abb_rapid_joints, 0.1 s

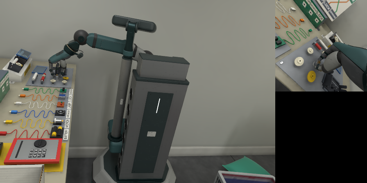R joints -91 2 81 60 -8, 40 510 812, 8 1 -100, -13 99 0, 7, tips 15 31 125, 16 61 126, 7 44 67. Torso joints 121. Base. Camera -1111 362 1290, 88 -23 -41, -17 -97 16
MoveAbsJ [-91.1,2.1,81.1,59.7,-7.8], vmax, fine, tool0;
g_MoveTo 6.6;
Set_thumb [15.0,30.8,124.7];
Set_index [16.4,60.7,126.1];
Set_middle [6.6,44.3,66.5];
Set_torso [121.5];
Set_base [0.0,0.0,0.0];

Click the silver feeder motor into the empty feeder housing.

MoveAbsJ [-91.1,2.4,79.6,60.9,-7.8], vmax, fine, tool0;
g_MoveTo 0.0;
Set_thumb [16.0,41.4,121.4];
Set_index [17.7,50.3,122.8];
Set_middle [6.6,44.3,63.5];
Set_base [0.1,0.0,0.0];
